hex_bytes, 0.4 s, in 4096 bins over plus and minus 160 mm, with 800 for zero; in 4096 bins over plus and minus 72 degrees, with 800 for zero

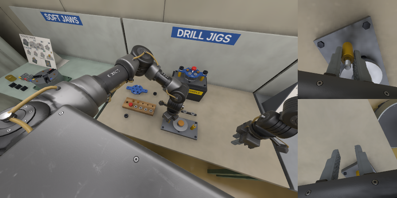R 453 546 134, 0 100 -1, -62 0 -78, 30. L 141 652 293, 0 100 0, 81 0 59, 21. Base. Head 27 54. Camera 714, 0 81 59, 100 0 0

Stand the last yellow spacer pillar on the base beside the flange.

800800800800800800BA28087FA82F800800800B7A800800800800800
